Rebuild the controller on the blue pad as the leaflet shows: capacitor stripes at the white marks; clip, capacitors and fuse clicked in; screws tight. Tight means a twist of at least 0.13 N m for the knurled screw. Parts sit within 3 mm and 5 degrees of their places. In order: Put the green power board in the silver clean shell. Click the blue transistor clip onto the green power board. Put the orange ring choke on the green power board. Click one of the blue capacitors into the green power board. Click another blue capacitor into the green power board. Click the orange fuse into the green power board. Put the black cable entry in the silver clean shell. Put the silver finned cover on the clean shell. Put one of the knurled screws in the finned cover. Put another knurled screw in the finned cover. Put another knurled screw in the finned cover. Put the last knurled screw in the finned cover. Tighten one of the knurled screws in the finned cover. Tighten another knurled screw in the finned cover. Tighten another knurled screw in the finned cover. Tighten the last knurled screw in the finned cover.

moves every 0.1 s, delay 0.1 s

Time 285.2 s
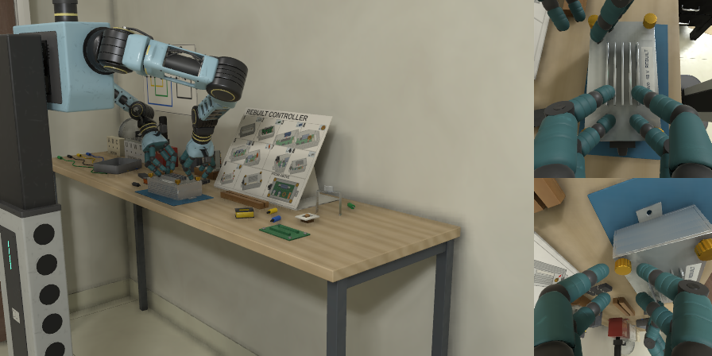C512 R441591723480587546409500459028t519478631i519522631m481522631r481477631e474514631 L414592735539582458427500432017t518516631i519484631m481484631r481516631e332508783

hold
hold
hold
R499500500
Lr500513503
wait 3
Rt500505500i500496500m500496500r500504500
Lm500496502
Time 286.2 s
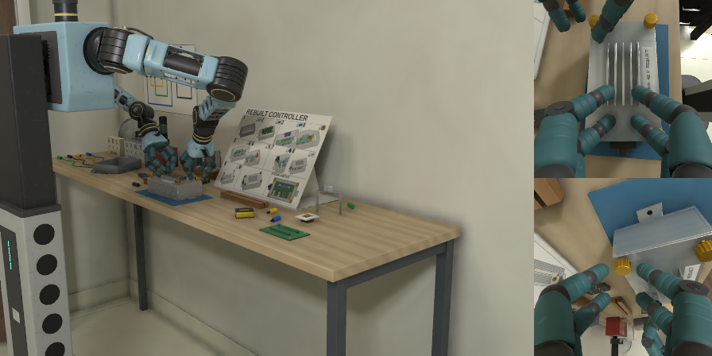C512 R441591722479586546409500458028t519478631i519522631m481522631r481477631e474514631 L414592735539582459427500432017t518516631i519484631m481484631r481516631e332508783

Ri500496500m500496500r500504500 Lr500512504
Rt500505500i500496500m500496500r500504500
Rt500505500i500496500m500496500r500504500
Rt500505500i500496500m500496500r500504500 Lm500495502
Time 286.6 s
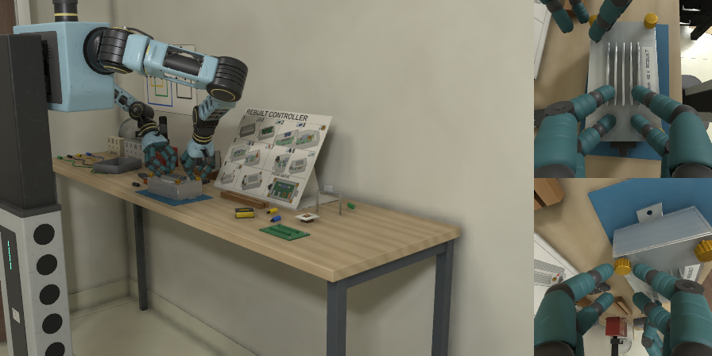C512 R441591722479586546409500458018t519483631i519518631m481518631r481482631e474514631 L414592735539582459427501431017t518516631i519484631m481485631r481517631e332508783

Rt500499500i500496500m500496500r500504500
Ri500501500m500496500r500504500
Rm500496500r500504500
Ri500501500m500496501r500504501 Lr500512505
